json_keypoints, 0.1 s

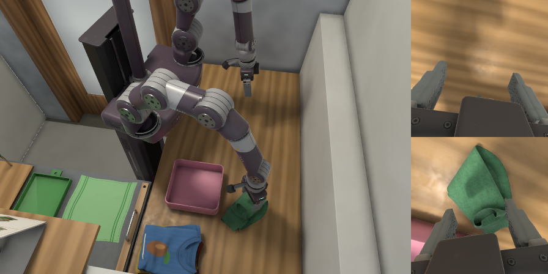R 497 -207 892, 1 -1 -100, 74 -68 1, 72. L 324 236 1004, 18 3 -98, 24 -97 1, 92. Base. Camera 525 -672 1957, -23 51 -83, 91 40 -1
{"right": {"points": [495.7, -205.7, 1011.9, 462.8, -175.7, 891.4, 530.5, -237.9, 892.5]}, "left": {"points": [302.2, 231.6, 1122.2, 336.8, 181.5, 1004.7, 310.5, 289.8, 1003.6]}, "base": [0.0, 0.0, 0.000]}

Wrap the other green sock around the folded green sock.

{"right": {"points": [497.2, -198.5, 1009.1, 469.5, -164.7, 888.7, 527.3, -232.9, 889.5]}, "left": {"points": [302.2, 231.6, 1122.2, 336.8, 181.4, 1004.7, 310.5, 289.8, 1003.6]}, "base": [-0.1, 0.0, 0.000]}
